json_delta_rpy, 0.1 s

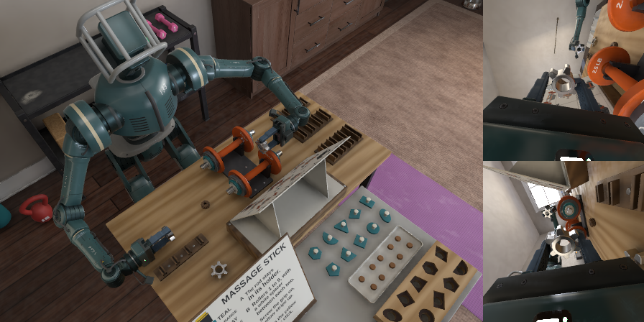R 440 -212 115, 0 100 -2, -9 -2 -100, 52. L 442 243 218, 0 -100 0, 8 0 -100, 52. Base. Camera 1025 -363 1216, -46 39 -79, 67 74 -3

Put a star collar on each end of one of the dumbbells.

{"right": {"grip": 0.39}, "left": {"grip": 0.39}, "base": {"forward": -0.6, "left": 10.9, "turn_left": 0.0}}
